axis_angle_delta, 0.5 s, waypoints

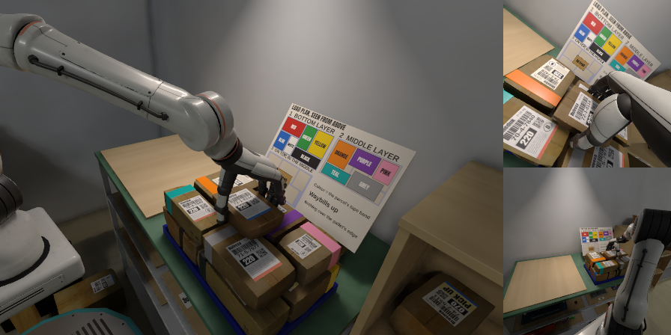R 489 -393 193, 0 1 -100, 99 -14 -1, 117, tips 21 -3 177, 30 135 178, 6 136 178, -18 136 173, -39 137 151. Base. Camera 67 -735 625, 68 53 -51, 65 -76 8

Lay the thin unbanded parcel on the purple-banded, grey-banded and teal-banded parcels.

position: -3.3 0.6 8.2; rotation: -0.77 -0.62 -0.15 0.1; thumb: 0.0 0.0 0.0; index: 0.0 0.0 0.0; middle: 0.0 -0.1 0.0; ring: 0.0 0.0 0.0; little: -0.1 0.1 -0.1
base: 0.0 0.0 0.0
